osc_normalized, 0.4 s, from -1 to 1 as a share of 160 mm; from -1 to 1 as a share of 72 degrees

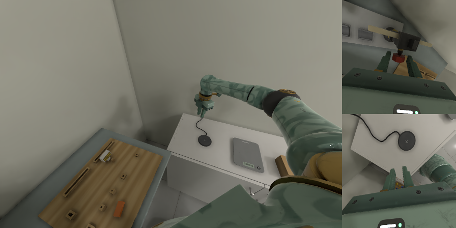R 509 -422 1049, 1 0 -100, -100 -9 -1, 20. L 323 529 1010, 39 5 -92, 86 -38 35, 43. Base. Camera 104 -35 1525, 68 -31 -67, -41 -91 0

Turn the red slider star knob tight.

[0.000, 0.000, 0.000, 0.000, 0.000, 0.000, 0.64, 0.006, 0.001, -0.226, 0.000, 0.000, 0.000, 0.21, 0.000, 0.000, 0.000]
